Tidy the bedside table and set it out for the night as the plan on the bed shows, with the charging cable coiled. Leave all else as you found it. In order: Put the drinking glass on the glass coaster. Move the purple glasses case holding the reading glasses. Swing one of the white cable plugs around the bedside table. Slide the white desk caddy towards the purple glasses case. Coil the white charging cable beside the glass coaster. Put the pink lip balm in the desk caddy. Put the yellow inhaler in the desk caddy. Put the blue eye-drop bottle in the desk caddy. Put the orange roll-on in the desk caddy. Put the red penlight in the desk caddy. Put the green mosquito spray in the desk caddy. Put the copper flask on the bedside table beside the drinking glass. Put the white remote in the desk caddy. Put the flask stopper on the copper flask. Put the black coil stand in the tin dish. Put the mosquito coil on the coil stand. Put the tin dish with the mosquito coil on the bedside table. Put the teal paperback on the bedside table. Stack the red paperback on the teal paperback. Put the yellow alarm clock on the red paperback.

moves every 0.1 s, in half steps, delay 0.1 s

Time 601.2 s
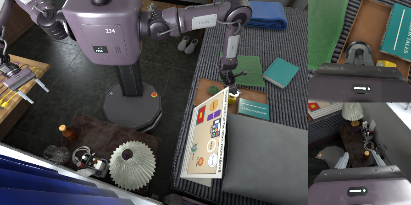C559 R366658350557571458441500419070e332590455 L630723405557582498497500400025e577590405

L486434503500498502500e482438513
L454432507
L423444513500498500540
L402468512500498500540
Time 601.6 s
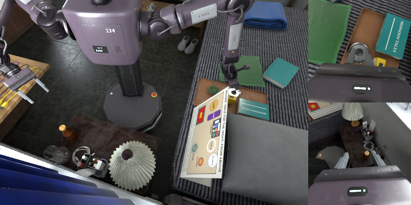C559 R366658350557571458441500419070e332590455 L628711405557582499497500400025e573577407

L395492507500498500540
L408514504500500500540
L429528503500500500540
L453528501500498500529
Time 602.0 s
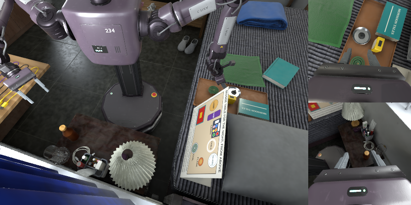C559 R365658350557571458441500419070e332590455 L605707407557582499498500400056e570572407

L473520500
L486510501
L492504502
hold
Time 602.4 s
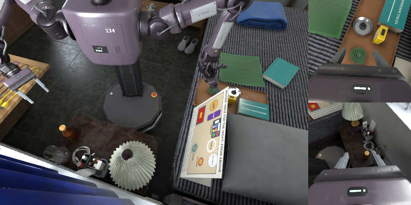C559 R365658350557571458441500419070e332590455 L598711408557582500499500400085e573576407

hold
hold
L500510500
L498524500
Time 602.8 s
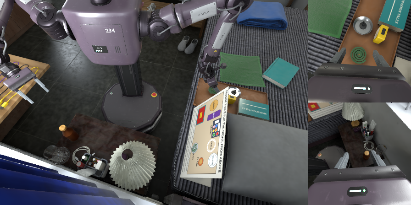C559 R365658350557571458441500419070e332590455 L597712408557582500499500400085e573577407

L498538500
L500544500
L498538500
L498526500
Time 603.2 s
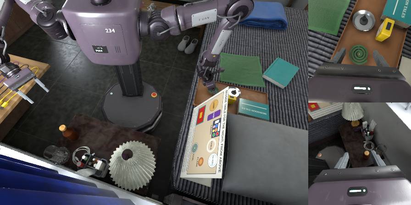C559 R365658350557571458441500419070e332590455 L597720408557582500499500400085e575584406

L499514502
hold
hold
L500498500500500500497
hold
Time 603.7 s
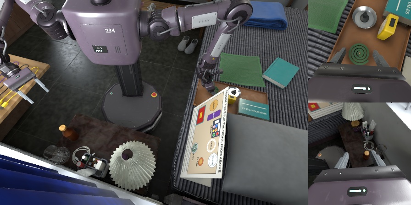C559 R365658350557571458441500419070e332590455 L597723408557582500499500400085e576589406

hold
L498500500500500500497
hold
L500498500500500500497
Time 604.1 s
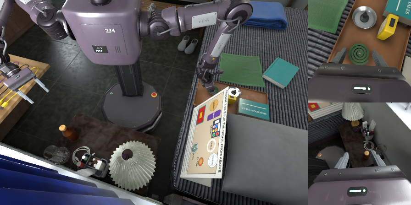C559 R365658350557571458441500419070e332590455 L597723408557582500499500400080e576588406

L500498500
L500500500498500500497
hold
L499498502500500500497
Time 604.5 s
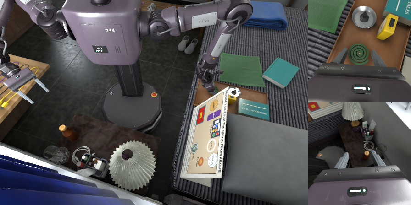C559 R365658350557571458441500419070e332590455 L597723408557582499499500400074e576588406

hold
L500500500500500500497
hold
L500500500500500500497
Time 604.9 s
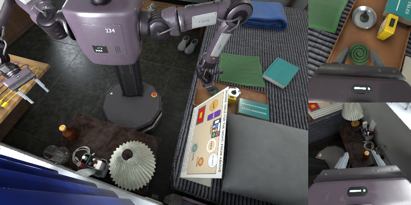C559 R365658350557571458441500419070e332590455 L597723408557582499499500400068e576588406

hold
L500498502500500500497
hold
hold
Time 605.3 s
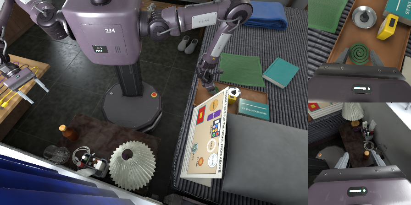C559 R365658350557571458441500419070e332590455 L597723408557582500499500400065e576588406

L498498500
L498488500
L500476500
L500462502
L500454502
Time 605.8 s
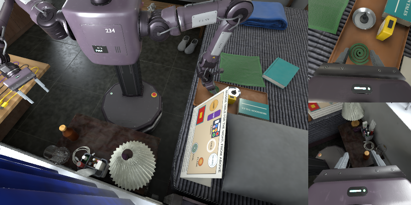C559 R365658350557571458441500419070e332590455 L597721408557582500499500400065e576586406

L500460500
L498472500
L500486500
hold
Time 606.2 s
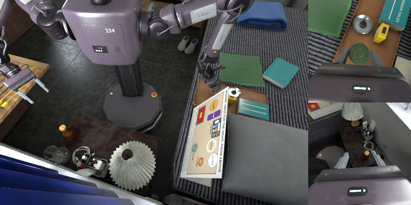C559 R365658350557571458441500419070e332590455 L597712408557582500499500400065e573577407

hold
hold
L509494504500502498500
L524488506
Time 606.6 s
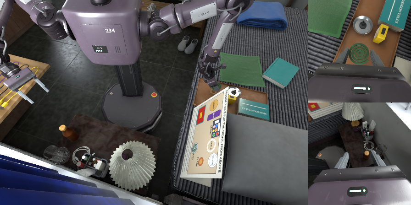C559 R365658350557571458441500419070e332590455 L597712408557582499499500400065e573577407

L544492510500504500500
L559498514
L566508517500504500500
L563514515
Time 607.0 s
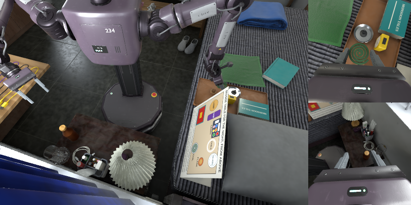C559 R365658350557571458441500419070e332590455 L608711410557582498497500400065e572576406

L546512511500502500500
L526506506
L513502503
L505500503
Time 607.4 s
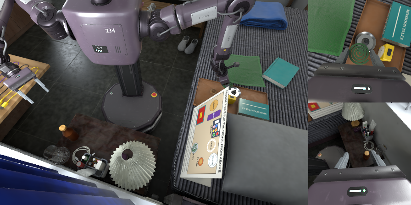C559 R366658350557571458441500419070e332590455 L617713412557582497495500400065e574579405

hold
hold
hold
L511500495500498500500
L524502488500496500500
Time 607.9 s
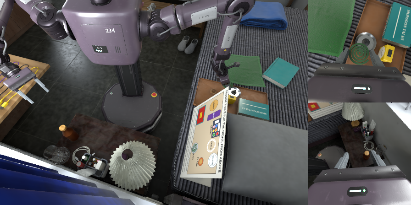C559 R365658350557571458441500419070e332590455 L618714412557582497495500400065e574580405

L540504478500492500500
L551506473500490500500
L546510476500492500500
L533516484500494500500
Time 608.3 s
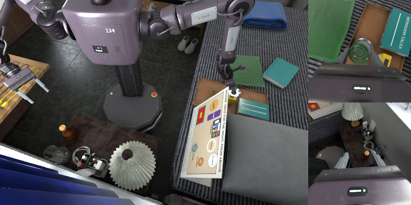C559 R365658350557571458441500419070e332590455 L626715408557582500500500400065e574582406

L518518491
L503518497
L500516500
L498516500500500500516
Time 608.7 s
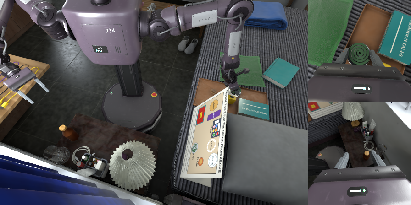C559 R366658350557571458441500419070e332590455 L631719405557582502503500400065e576587406

hold
hold
hold
hold
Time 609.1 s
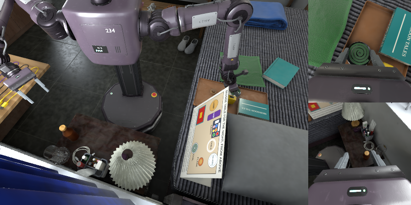C559 R366658350557571458441500419070e332590455 L631721405557582502503500400073e576589406

hold
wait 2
L499484502
L499466502498496500500
L499456502495484505500e489460515
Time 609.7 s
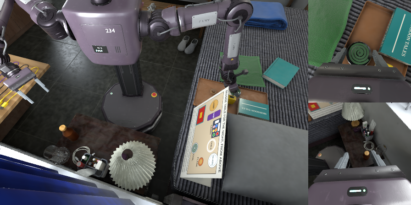C559 R366658350557571458441500419070e332590455 L630721405557582502503500400081e576587406

L497458503490470511500
L497476505488452517500
L499494504489436521521
L499504504492430518500
